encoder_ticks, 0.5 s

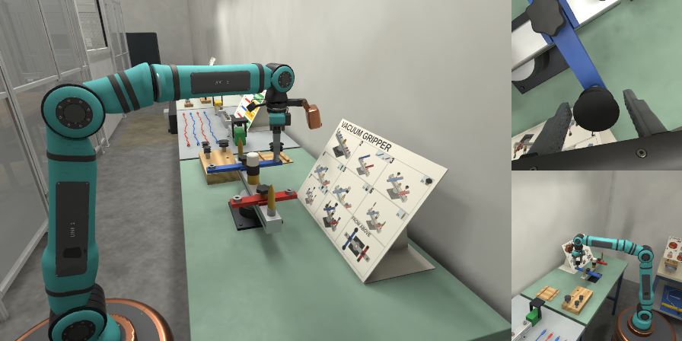R joints 10 8 84 0 88 30, 729 -112 172, 0 0 -100, 64 77 0, 66. Camera 89 -813 513, 56 72 -41, 78 -62 -2
2157,2135,3008,2050,3045,2395,66

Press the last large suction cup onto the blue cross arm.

2143,2136,2968,2050,3084,2408,66
